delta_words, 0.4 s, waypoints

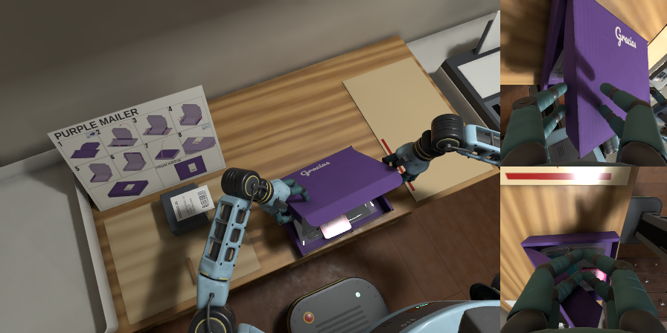R 401 893 337, -22 97 -9, 39 0 -92, 0, tips 19 -7 131, 19 6 131, -19 6 131, -19 -7 131. L 115 869 244, 62 78 1, 55 -45 70, 45, tips 19 31 131, 19 -31 131, -19 -33 131, -19 31 131. Base. Camera 1030, 0 93 38, 100 0 0

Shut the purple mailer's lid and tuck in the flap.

R right 3 down 27 near 14 tipaway 0t500503499i500496498m500496498r500504498 L right 10 down 26 near 15 tipaway 4 cw 5 tipright 3 open 1t500500500i500499500m500504500r500500500 B500500500
